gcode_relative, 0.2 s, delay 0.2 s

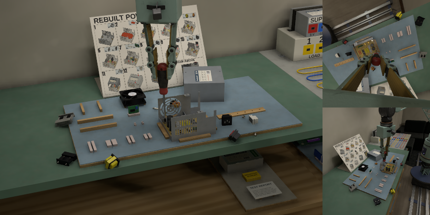R 834 619 212, 1 -3 -100, 82 58 -1, 30. Base. Camera -223 1558 816, 67 -59 -46, -67 -74 -3

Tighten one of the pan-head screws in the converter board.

G91 G1 X1.1 Y-0.4 Z0.0 A0.1 B0.0 C-17.9 S21.1
